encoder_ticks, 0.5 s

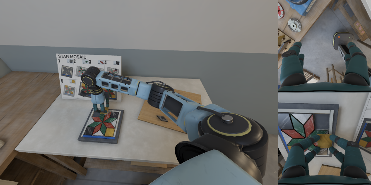R joints 61 24 -57 76 59 -102 83, 547 -147 936, -1 0 -100, 74 -67 -1, 23, tips 18 -19 130, 19 20 130, -19 20 130, -19 -19 130. L joints 25 112 -10 110 -66 98 -75, 353 442 1158, 0 0 -100, 0 -100 0, 112, tips 19 66 131, 19 -66 131, -19 -66 131, -19 66 131. Torso joints 738. Base. Head -40 44. Camera 117 -51 1442, 55 -46 -70, -64 -77 0
2738,2320,1403,2911,2720,890,2990,23,18,-19,130,19,20,130,-19,20,130,-19,-19,130,2334,3319,1932,3299,1299,3163,1194,112,19,66,131,19,-66,131,-19,-66,131,-19,66,131,738,0,0,2048,1596,2549

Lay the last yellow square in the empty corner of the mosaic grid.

2775,2200,1382,2751,2683,936,2981,8,18,-6,125,19,-2,121,-19,-3,121,-19,3,121,2335,3319,1932,3300,1300,3163,1195,112,19,66,131,19,-66,131,-19,-66,131,-19,66,131,738,0,0,2048,1597,2549
